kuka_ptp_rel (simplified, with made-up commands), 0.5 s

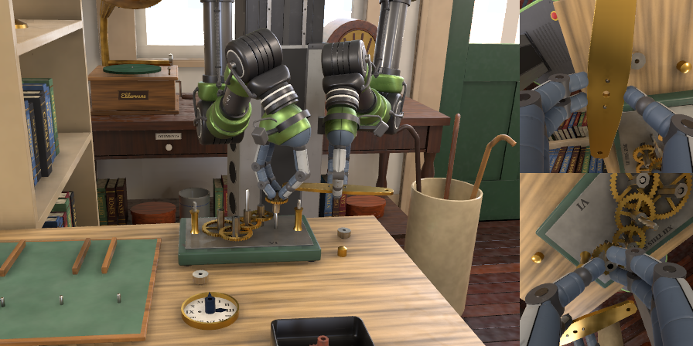R joints 5 -3 132 25 -100 146, 431 -211 106, -5 -4 -100, -77 -64 7, 2, tips 0 -9 145, 12 9 146, -12 10 146. L joints -46 5 119 -12 -87 -165, 398 -79 88, -2 2 -100, 88 -47 -3, 32, tips 0 25 145, 12 -24 146, -12 -24 146. Torso joints 642. Base. Camera 1266 -558 441, -89 33 -32, 34 94 2

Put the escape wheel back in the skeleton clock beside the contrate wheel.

R: PTP_REL {A1 -0.02, A2 -2.11, A3 -2.55, A4 -0.28, A5 4.23, A6 -1.95}
R: GRIP(0.0)
L: GRIP(17.4)
